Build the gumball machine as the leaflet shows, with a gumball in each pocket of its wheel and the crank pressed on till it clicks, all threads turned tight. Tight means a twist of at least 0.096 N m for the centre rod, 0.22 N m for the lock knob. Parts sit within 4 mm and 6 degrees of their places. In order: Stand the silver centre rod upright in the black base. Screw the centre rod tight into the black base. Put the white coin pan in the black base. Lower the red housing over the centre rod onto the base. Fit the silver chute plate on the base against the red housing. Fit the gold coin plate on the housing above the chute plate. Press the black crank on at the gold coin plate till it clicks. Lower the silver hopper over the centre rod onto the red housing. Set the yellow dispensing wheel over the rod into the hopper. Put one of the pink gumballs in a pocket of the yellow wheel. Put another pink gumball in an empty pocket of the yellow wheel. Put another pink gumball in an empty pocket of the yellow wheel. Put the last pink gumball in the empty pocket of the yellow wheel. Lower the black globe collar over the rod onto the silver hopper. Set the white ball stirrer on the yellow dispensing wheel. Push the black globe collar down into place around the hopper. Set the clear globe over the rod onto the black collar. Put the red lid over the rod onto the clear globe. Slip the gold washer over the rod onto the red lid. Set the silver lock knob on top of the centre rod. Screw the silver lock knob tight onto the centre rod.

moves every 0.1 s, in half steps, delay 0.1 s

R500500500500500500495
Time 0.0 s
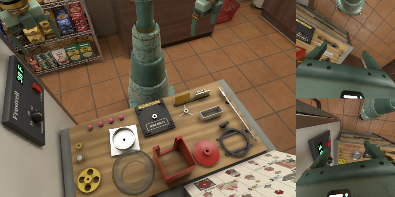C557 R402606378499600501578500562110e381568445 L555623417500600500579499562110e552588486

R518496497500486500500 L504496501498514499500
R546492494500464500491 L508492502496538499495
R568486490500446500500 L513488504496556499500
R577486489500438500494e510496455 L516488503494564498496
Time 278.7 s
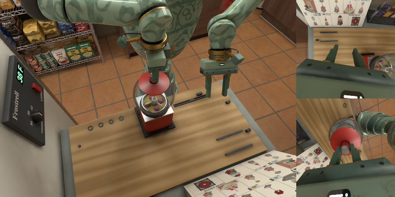C557 R501618347500600500505500600029e430558365 L556635338504582443400500493046e600554411

R497500503502614501500
R499500504502612501500
R499500504502612501500
R499500504502612501500e508474513
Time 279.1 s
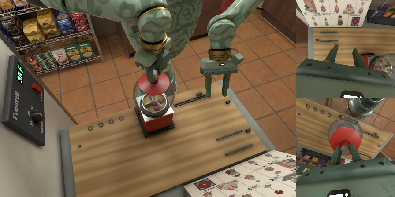C557 R501618347500600499576501564029e432551368 L556635338504582443400500493046e600554411

R499500504502612501500e503490505
R499500504502614501500e500500500
R499500504503614499500e499504497
R501500504503612499500e498500499
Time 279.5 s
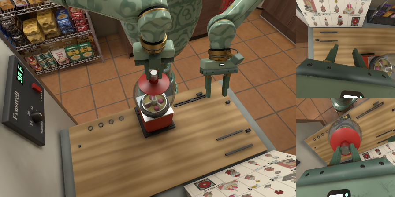C557 R500618347499600500599501489029e433549369 L556635338504582443400500493046e600554411

R501500504500612500500e501496503
R501500504500612500500
R501500504500606500500
R501500504500568500500
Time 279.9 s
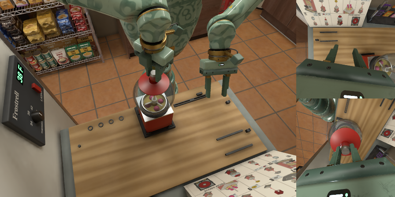C557 R500618347499600500561500421029e434546371 L556635338504582443400500493046e600554411

R501500503500526500500
hold
hold
R501500503500500500510
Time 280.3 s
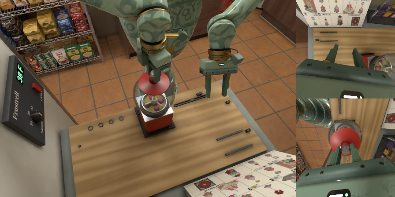C557 R500618347499600500551500414029e435544372 L556635338504582443400500493046e600554411

hold
hold
hold
R499498502500492500500
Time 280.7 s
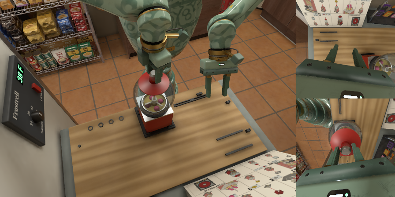C557 R500618347499600500551500414039e435544372 L556635338504582443400500493046e600554411

R499498502500454500500
R499500502500414500500
R500500500500394500500
R500500500500390500500
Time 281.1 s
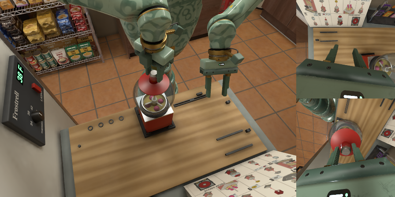C557 R500618347499600500587501450039e433550369 L556635338504582443400500493046e600554411

R500498500500392500500
R499498502500390500500
R499500502500392500500
R499500502500390500500
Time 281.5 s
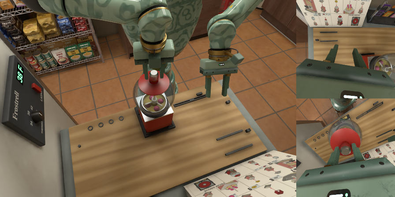C557 R500618347499600500596501526039e430558365 L556635338504582443400500493046e600554411

R500500500500392500500
R500500500500390500500
R499500502500390500500
R499500502500390500500
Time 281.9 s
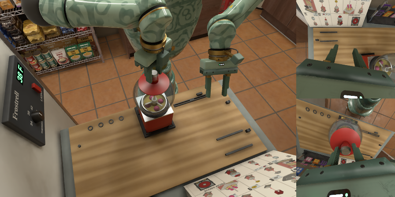C557 R500618347499600500550500587039e430565362 L556635338504582443400500493046e600554411

R499500502498390499500
R500500500498390499500
R500498500500390500500
R499498502500390500500
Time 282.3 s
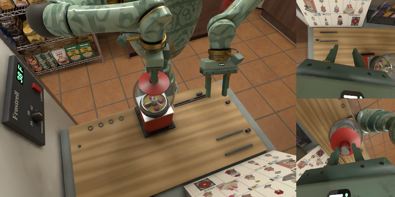C557 R500618347500600500472500596039e430572360 L556635338504582443400500493046e600554411

R499500502500392500500
R499500502499390502500
R500500500500390500500e509540490 Le502500501
R500500500498390499500
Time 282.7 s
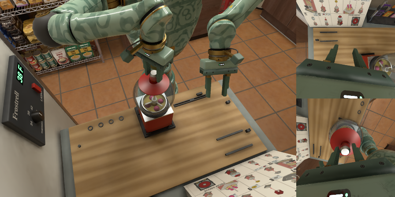C557 R500618347499600500412499548039e431579358 L556635338504582443400500493046e600554411

R499500502498390499500
R499500502500390500500e508518496
R499500502500392500500e503508499
R499500502500392500500e500500500
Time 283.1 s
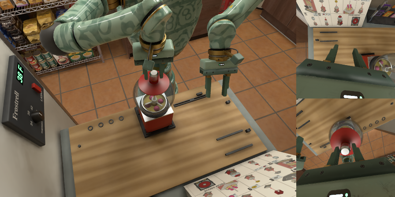C557 R500618347500600500404500471039e432584357 L556635338504582443400500493046e600553411

R499498502500390500500e500498500
R500498500500390500500e500498500
R500500500498390499500e500502500
R500500500498398499500e500502500
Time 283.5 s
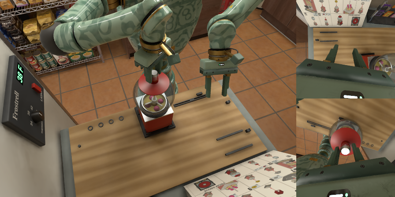C557 R500618347499600500453500411039e432584357 L556635338504582443400500493046e600554411

R499498502500434500500
hold
hold
hold
